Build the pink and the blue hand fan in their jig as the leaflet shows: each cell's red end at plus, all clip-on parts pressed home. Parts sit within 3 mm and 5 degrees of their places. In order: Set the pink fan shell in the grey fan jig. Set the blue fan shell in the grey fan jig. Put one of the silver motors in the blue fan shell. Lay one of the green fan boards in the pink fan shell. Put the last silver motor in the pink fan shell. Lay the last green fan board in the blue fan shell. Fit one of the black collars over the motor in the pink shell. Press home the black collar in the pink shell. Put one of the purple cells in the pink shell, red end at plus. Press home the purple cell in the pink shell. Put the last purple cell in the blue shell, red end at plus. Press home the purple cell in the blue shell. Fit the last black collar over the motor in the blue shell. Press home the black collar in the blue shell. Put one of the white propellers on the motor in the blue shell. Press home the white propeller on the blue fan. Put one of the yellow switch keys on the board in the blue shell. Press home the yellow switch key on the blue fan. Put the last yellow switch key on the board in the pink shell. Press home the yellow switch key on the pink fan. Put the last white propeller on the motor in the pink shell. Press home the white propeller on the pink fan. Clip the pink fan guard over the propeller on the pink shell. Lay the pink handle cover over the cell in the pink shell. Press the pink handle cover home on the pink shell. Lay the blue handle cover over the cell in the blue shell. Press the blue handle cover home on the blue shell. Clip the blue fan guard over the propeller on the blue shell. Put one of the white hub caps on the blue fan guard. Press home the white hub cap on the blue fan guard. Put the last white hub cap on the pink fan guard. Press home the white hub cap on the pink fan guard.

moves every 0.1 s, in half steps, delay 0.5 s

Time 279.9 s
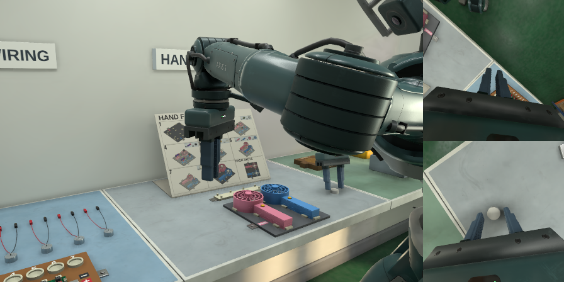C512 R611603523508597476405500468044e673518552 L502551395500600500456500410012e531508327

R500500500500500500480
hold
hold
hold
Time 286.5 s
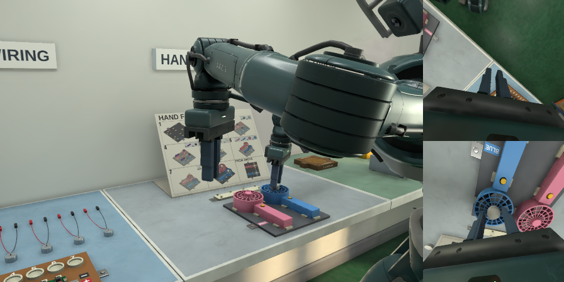C512 R555591502494600503456500410037e606514554 L502551395500600500456500410012e531509327

R500500500500500500473
hold
hold
hold
hold
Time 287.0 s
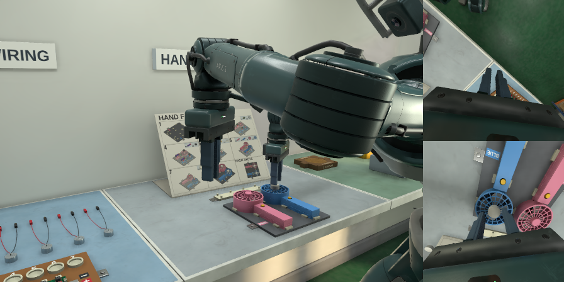C512 R555590502500600499455499411037e606513554 L502551395500600500456500410012e531509327

hold
hold
R500506500
R500512502
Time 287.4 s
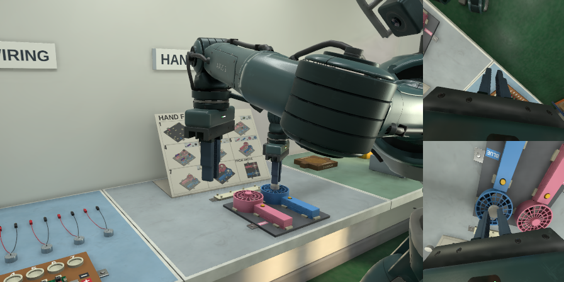C512 R555590502500600499455499411017e606513554 L502551395500600500456500410012e531509327

R500516502
R500518500
R500520498
R502528500
R502530500
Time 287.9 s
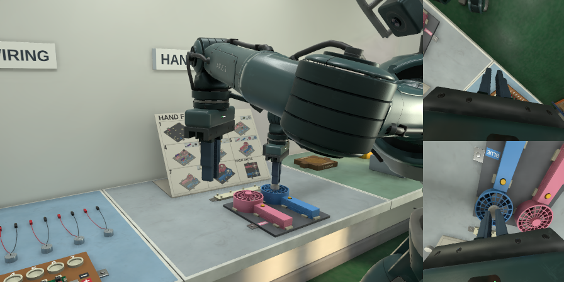C512 R555591502500600499455499411010e605513554 L502551395500600500456500410012e531509327

R502534500500500498500
hold
hold
R502510500e498498498
